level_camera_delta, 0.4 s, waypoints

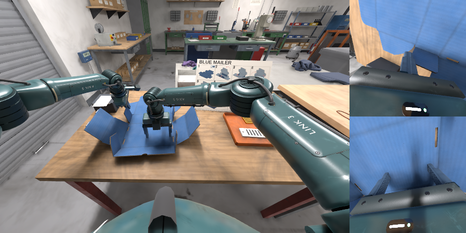R -78 432 380, 0 100 0, 100 0 8, 99. L -265 382 543, -3 93 37, 7 37 -92, 0. Base. Head -4 40. Camera 447, 0 64 77, 100 0 0

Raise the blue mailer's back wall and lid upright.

R501509500500500501501 L504482469483500499500 B500500500 E504499
